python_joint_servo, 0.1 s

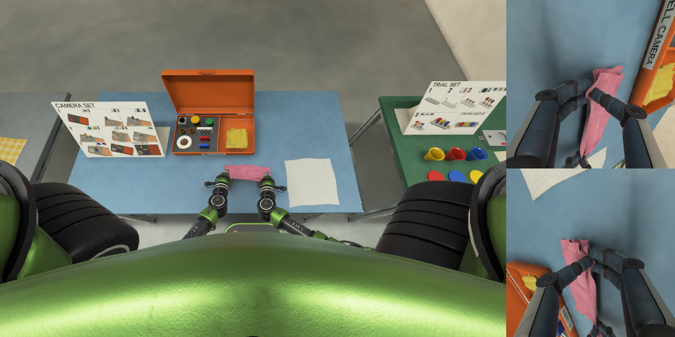R joints -52 -21 91 -77 -52 -81, 376 -65 35, 46 -3 -89, -88 6 -46, 0, tips 0 -5 143, 12 6 145, -12 7 145. L joints -30 -27 95 -84 -26 -84, 389 127 35, 46 -4 -89, 89 -2 46, 0, tips 0 6 142, 12 -7 144, -12 -7 144. Torso joints 823. Base. Head 0 69. Camera 87 0 953, 36 0 -93, 0 -100 0
right.servo_j([-0.909, -0.363, 1.587, -1.339, -0.908, -1.420])
right.gripper.move(0.000)
right.move_thumb(0.000, -0.005, 0.143)
right.move_index(0.012, 0.006, 0.145)
right.move_middle(-0.012, 0.007, 0.145)
left.servo_j([-0.532, -0.472, 1.657, -1.468, -0.448, -1.462])
left.gripper.move(0.000)
left.move_thumb(0.000, 0.006, 0.142)
left.move_index(0.012, -0.007, 0.144)
left.move_middle(-0.012, -0.007, 0.144)
torso.move(0.823)
base.move(0.000, 0.000, 0.000)
head.move(0.000, 1.199)

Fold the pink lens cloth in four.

right.servo_j([-0.928, -0.364, 1.576, -1.354, -0.924, -1.396])
right.move_thumb(0.000, 0.002, 0.140)
right.move_index(0.012, 0.000, 0.143)
right.move_middle(-0.012, 0.000, 0.142)
left.servo_j([-0.544, -0.476, 1.646, -1.500, -0.457, -1.424])
left.move_thumb(0.000, 0.002, 0.140)
left.move_index(0.012, -0.003, 0.143)
left.move_middle(-0.012, -0.003, 0.143)
head.move(0.000, 1.197)
